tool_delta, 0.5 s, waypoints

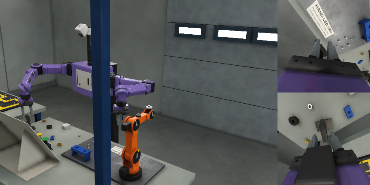R -828 790 1852, 0 100 0, -85 0 -52, 46. L -95 710 1553, -1 100 0, -98 -1 -22, 26. Base. Camera 925, 1 31 95, 100 -3 0

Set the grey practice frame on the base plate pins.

R498501533500500498500 L500500500 B500500500
